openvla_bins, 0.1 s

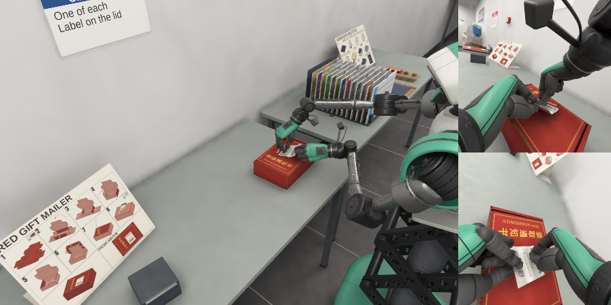R 252 -12 1416, 9 80 59, -95 24 -19, 0, tips 14 46 122, 18 53 126, 5 47 124, -10 43 55, -22 43 50. L 297 -16 1385, -57 3 82, 82 -4 57, 0, tips 8 -41 124, 17 -46 124, 6 -43 71, -10 -40 63, -21 -39 56. Base. Camera 930, -6 -81 -59

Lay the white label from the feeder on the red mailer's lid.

129 124 126 128 128 128 0 128 128 128 128 128 128 128 128 128 128 128 128 128 128 128 128 128 128 128 128 128 0 128 128 128 128 128 128 128 128 128 128 128 128 128 129 128 128 128 128
